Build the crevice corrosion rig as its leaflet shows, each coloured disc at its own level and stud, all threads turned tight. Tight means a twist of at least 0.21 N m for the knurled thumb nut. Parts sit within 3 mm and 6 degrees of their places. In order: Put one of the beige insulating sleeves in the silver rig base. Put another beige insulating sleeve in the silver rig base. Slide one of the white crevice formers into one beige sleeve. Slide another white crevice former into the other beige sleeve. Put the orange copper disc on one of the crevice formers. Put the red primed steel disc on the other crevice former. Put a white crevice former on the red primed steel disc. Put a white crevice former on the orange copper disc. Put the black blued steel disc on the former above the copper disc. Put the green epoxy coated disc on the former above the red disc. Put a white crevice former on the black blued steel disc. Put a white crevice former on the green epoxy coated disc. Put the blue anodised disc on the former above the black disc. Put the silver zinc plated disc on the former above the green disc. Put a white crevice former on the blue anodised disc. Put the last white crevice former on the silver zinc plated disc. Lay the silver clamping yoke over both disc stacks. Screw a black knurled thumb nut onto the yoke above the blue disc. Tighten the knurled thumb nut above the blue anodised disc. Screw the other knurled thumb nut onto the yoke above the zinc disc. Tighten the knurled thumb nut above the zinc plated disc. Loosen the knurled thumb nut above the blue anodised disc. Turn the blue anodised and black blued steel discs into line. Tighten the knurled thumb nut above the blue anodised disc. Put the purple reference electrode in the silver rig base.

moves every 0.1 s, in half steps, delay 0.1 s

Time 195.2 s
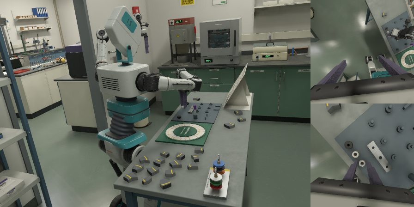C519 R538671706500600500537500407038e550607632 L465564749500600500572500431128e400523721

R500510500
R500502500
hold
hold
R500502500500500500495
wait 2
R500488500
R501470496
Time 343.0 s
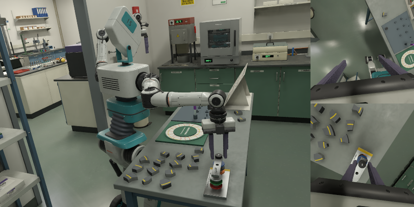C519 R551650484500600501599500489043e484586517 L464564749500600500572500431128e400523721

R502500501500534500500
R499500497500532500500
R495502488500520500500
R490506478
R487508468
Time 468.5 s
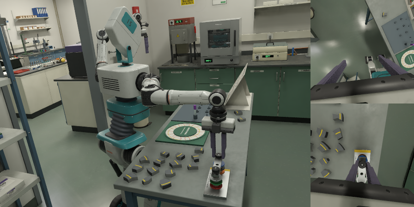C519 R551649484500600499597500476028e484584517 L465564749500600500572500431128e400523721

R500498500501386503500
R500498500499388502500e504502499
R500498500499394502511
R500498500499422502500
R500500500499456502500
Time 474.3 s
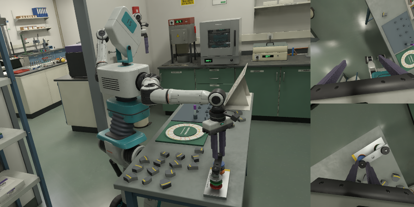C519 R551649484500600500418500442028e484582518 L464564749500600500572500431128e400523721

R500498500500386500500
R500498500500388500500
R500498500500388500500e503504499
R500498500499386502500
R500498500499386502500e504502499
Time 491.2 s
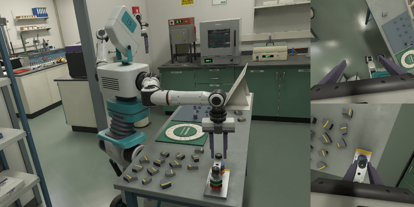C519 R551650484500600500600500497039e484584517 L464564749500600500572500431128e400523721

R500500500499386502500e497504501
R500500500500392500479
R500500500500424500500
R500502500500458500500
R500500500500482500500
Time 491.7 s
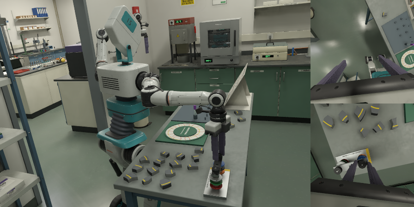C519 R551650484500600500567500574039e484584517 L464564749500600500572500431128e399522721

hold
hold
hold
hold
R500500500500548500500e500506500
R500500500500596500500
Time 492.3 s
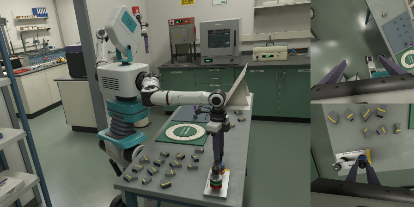C519 R551650484500600500565500576029e484584517 L465564749500600500572500431128e399522721

R500500500500612500500
R500500500500612500500e497500501
R500500500500614500500
R500500500500614500500
R500500500500612500500e497502501
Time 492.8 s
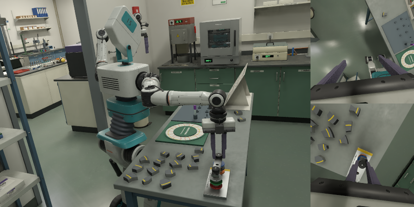C519 R551650484500600500598500480029e484584517 L464564749500600500572500431128e399522721

R500500500500612500500
R500500500500614500500
R500500500498614499500e496498501
R500500500498614499500
R502500501498614499500
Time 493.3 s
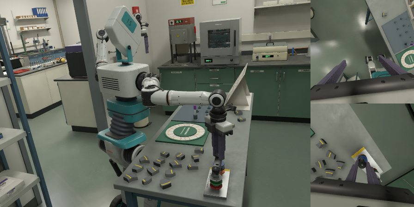C519 R551650484500600500517500402029e484584517 L465564748500600500572500431128e400522721

R500500500498614499500e496502501
R500500500498612499500
R500500500498612499500
R500500500498614499500
R500500500498614499500e496498501
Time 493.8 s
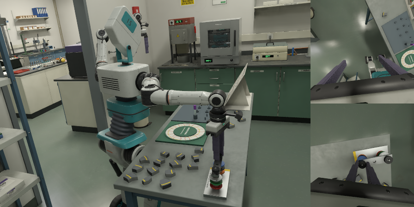C519 R551650484500600500421500439029e484582517 L464564749500600500572500431128e400523721

R500500500498614499500
R500500500500614500500
R500500500500612500500e504498499
R500500500500612500500
R500500500500614500500
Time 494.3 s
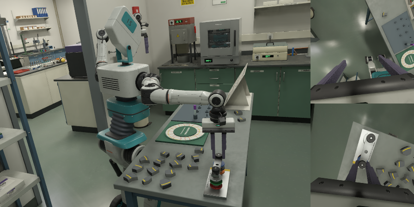C519 R551650484500600500409500541029e484582518 L465564749500600500572500431128e400523721

R500500500500614500500e502494501
R500500500500614500500
R500500500500614500500e497498501
R500500500498608499510
R500500500498576499500
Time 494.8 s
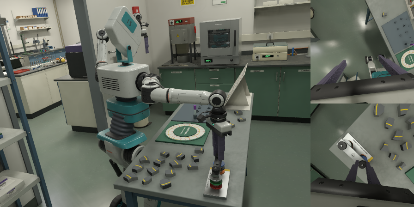C519 R551650484500600500493500600029e484580518 L465564749500600500572500431128e400523721

R500500500500542500500
R500500500500518500500
hold
hold
R500500500500500500500
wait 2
R500500500500452500500e498508499
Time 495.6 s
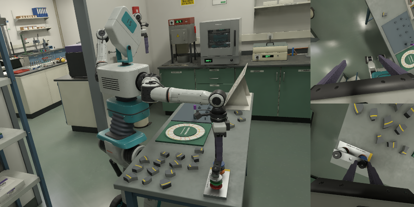C519 R551650484500600500512500599039e484579518 L465564749500600500572500431128e400523721

R500500500500404500500
R500500500500388500500
R500500500500386500500e498508499
R500500500500386500500
R500500500500388500500
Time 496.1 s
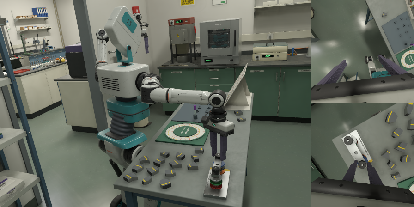C519 R551650484500600500438500578039e484581518 L464564749500600500572500431128e400523721

R500500500500388500500e498508499
R500500500500386500500
R500500500500386500500
R500500500499388502500e504504499
R500500500499388502500
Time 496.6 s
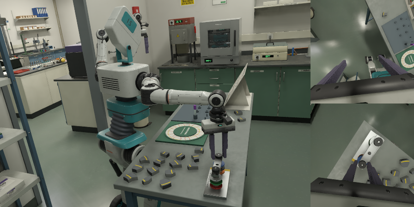C519 R551650484500600500402500481039e484582517 L465564749500600500572500431128e400523721

R500500500500386500500
R500500500500386500500e498508499
R500500500502388501500
R502500501502388501500
R500500500500386500500e503504499
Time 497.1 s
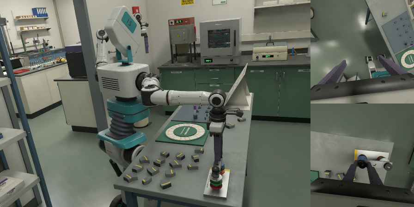C519 R551650484499600500481500402039e484583517 L464564749500600500572500431128e400523721

R500500500500386500500
R500500500500388500500
R498500499500388500500e498502499
R500500500500386500500
R500500500500386500500e503502499
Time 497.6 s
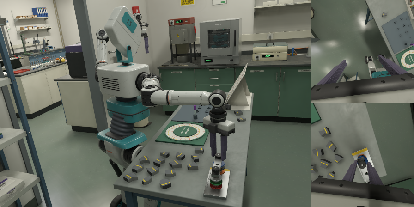C519 R551650484500600500570500429039e484584517 L465564749500600500572500431128e400523721

R500500500499386502500
R500500500499388502500e500506500
R500500500502388501500
R500500500502386501500
R500500500500392500480e503502499
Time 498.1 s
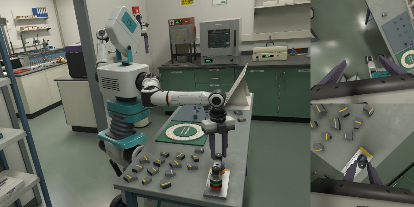C519 R551650484500600500596500529039e484585517 L465564749500600500572500431128e400523721

R500500500500424500500
R500500500500458500500
R500500500499482502500
R500500500
R500500500500500500500
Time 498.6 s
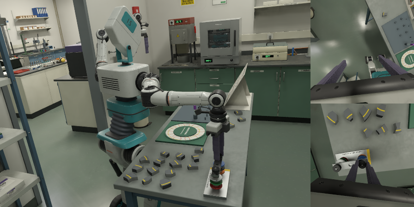C519 R551650484500600500561500579029e484585517 L464564749500600500572500431128e400523721

hold
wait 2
R500500500498548499500
R500500500498596499500e503502499
R500500500500612500500
R500500500500612500500
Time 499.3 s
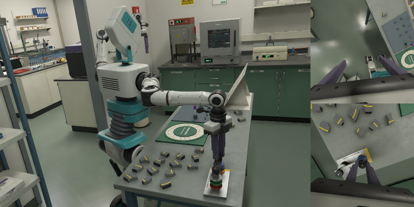C519 R551650484500600500585500553029e484585517 L464564749500600500572500431128e400523721

R500500500500612500500e500502500
R500500500500614500500
R500500500500614500500
R500500500500614500500
R500500500498614499500e503500499
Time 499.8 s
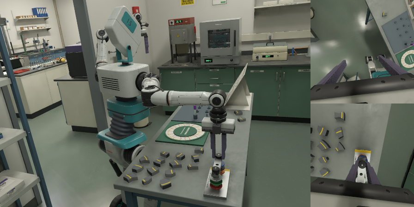C519 R551650484499600500586501450029e484584517 L464564749500600500572500431128e400523721

R500500500498614499500
R500500500500612500500
R500500500500612500500e500500500
R500500500498614499500
R500500500498614499500
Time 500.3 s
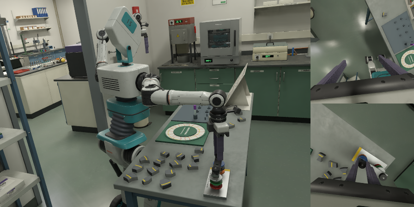C519 R551650484499600501496501400029e484584517 L465564749500600500572500431128e400523721

R500500500498614499500e498502499
R500500500498614499500
R500500500498612499500
R500502500500612500500
R500502500500614500500e500500500
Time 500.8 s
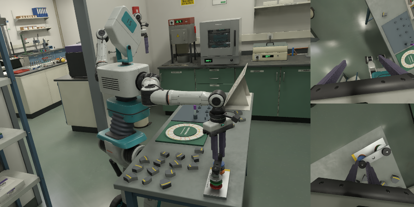C519 R551650484500600500410500457029e484583517 L464564749500600500572500431128e400523721

R500502500500614500500
R500502500500614500500
R500502500500614500500e500498500
R500502500500614500500
R500502500500612500500e500498500
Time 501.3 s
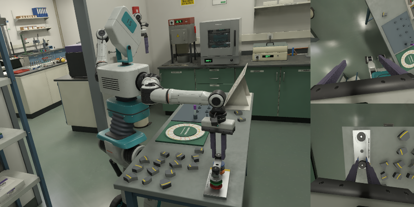C519 R551650484500600500427500569029e484581518 L464564749500600500572500431128e400523721

R500502500500612500500
R500502500500608500510
R500502500500578500500e500498500
R500502500500544500500
R500500500500518500500
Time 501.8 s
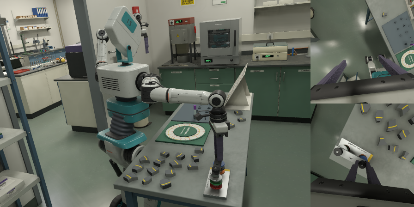C519 R551650484500600500508500600039e484580518 L465564749500600500572500431128e400523721

R500498500
hold
hold
hold
hold
R500500500500452500500
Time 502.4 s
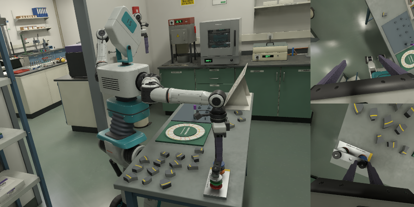C519 R551650484500600500512500599039e484580518 L465564749500600500572500431128e400523721

R500500500500404500500e498510499
R500500500500388500500
R500500500500388500500
R500500500500386500500e500504500
R500500500500386500500
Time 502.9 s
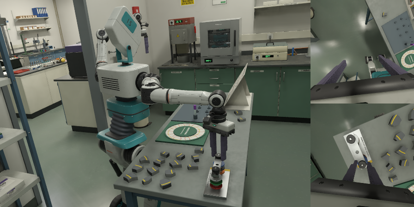C519 R551650484500600500422500563039e484582518 L464564749500600500572500431128e400523721

R500500500500388500500e496508501
R500500500500388500500
R500502500500386500500
R500500500500386500500e503506499
R500500500500386500500
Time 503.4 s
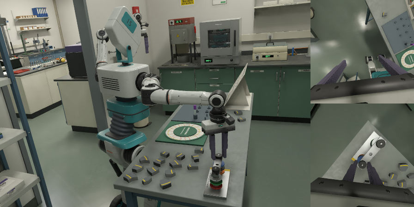C519 R551650484500600500404500471039e484582517 L465564749500600500572500431128e400523721

R500500500500388500500
R500500500500388500500e503506499
R500500500500386500500
R500500500500386500500
R498500499500388500500e498506499
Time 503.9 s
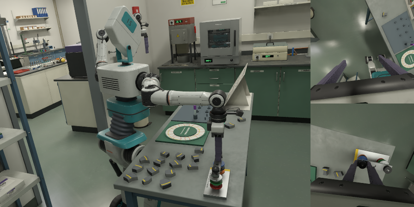C519 R551650484500600500492500400039e484583517 L465564749500600500572500431128e400523721

R500500500502388501500
R500500500502386501500
R500500500500386500500e500502500
R500500500500388500500
R500500500500388500500
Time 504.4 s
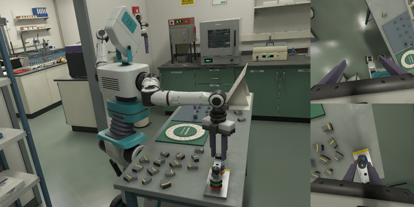C519 R551650484500600500578500437039e484584517 L464564749500600500572500431128e400523721

R501500498500386500500e500502500
R500500500500386500500
R500500500500386500500e498506499
R500500500499386502500
R500500500499394502480
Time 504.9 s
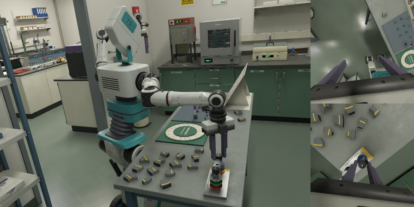C519 R551650484500600500587500550039e484585517 L464564749500600500572500431128e399522721

R500500500500424500500
R500500500500456500500e500504500
R500500500500482500500
R500500500500496500500
hold
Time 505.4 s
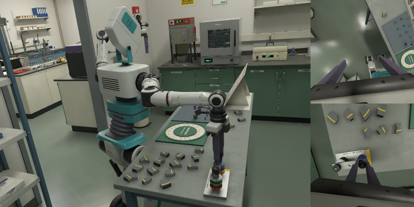C519 R551650484500600500561500579028e484585517 L465564749500600500572500431128e400523721

hold
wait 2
R500500500500550500500
R500500500500598500500e500504500
R500500500500614500500
R500500500500614500500
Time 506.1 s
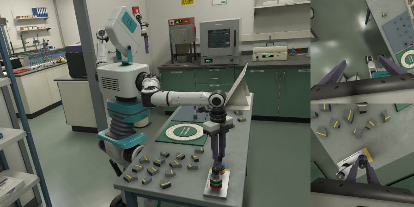C519 R551650484500600500591501542028e484585517 L465564749500600500572500431128e400523721

R500500500500614500500
R500500500500610500500e497502501
R500500500500576500500
R500500500500540500500
R500500500498526499500
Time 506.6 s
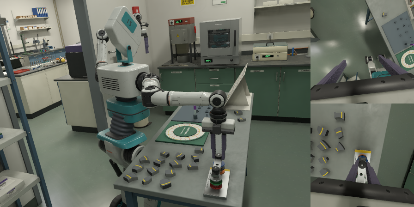C519 R551650484499600500589501454028e484584517 L464564749500600500572500431128e400523721

R500500500498522499500
R500500500501520498500
R500500500501522498500
R500500500500522500500
R500500500500522500500
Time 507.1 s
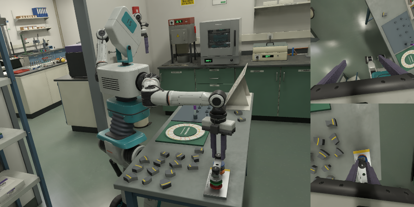C519 R551650484499600500578501438028e484584517 L465564749500600500572500431128e400523721

R500500500498522499500
R500500500498522499500
R500500500500520500500e500506500
R500500500500524500500
R500500500500540500500
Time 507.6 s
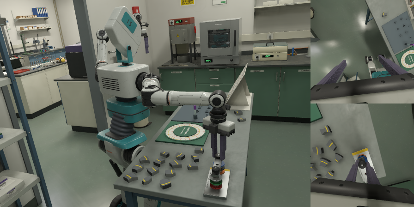C519 R551650484499600500561501421028e484584517 L464564749500600500572500431128e400523721

R500500500498556499500
R500500500498564499500e498502499
R500500500498564499500
R500500500498548499500
R500500500498530499500
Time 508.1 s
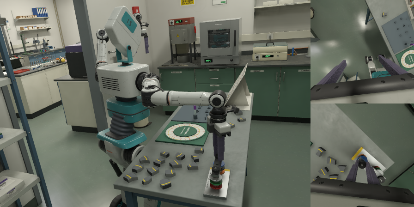C519 R551650484499600500513500401028e484584517 L465564749500600500572500431128e400523721

R500500500498522499500
R500500500498522499500
R500500500498522499500
R500500500498524499500
R500500500498540499500
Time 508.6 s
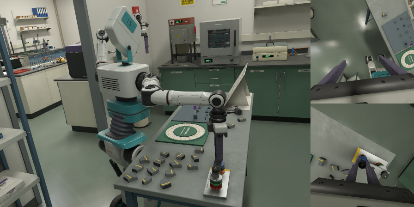C519 R551650484500600500493500400028e484584517 L465564749500600500572500431128e400523721

R500502500498554499500e498506499
R500502500500546500500
R500500500500530500500
R500502500500524500500
R500502500500522500500
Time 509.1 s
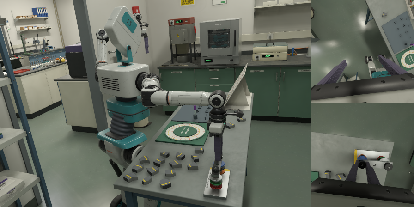C519 R551650484500600500457500410028e484584517 L464564749500600500572500431128e400523721

R500502500500522500500
R500502500500522500500
R500502500500522500500
R500502500500522500500
R500502500500522500500
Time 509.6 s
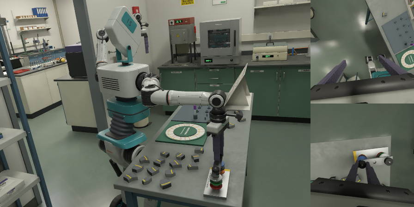C519 R551650484500600500439500421028e484583517 L464564749500600500572500431128e400523721

R500502500498522499500
R500502500498522499500
R500502500500522500500
R500502500500522500500e503506499
R500500500500500500500
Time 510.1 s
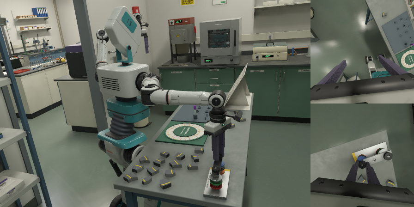C519 R551650484500600500423500436028e484583517 L464564749500600500572500431128e400523721

R500500500500490500500
hold
hold
hold
R500500500500522500500
R500500500500544500500
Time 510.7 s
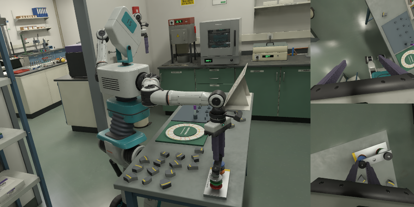C519 R551650484500600500421500438028e484583517 L465564749500600500572500431128e400523721

R500500500500552500500
R500500500500554500500
R500500500500554500500
R500500500500550500500
R500500500500530500500
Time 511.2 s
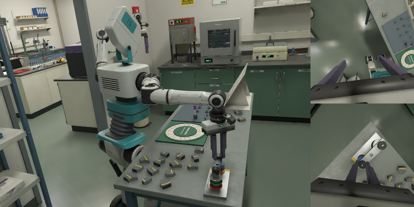C519 R551650484500600500401500483028e484582518 L465564749500600500572500431128e400523721

R500500500500510500500
hold
hold
R500500500500522500500
R500500500500540500500
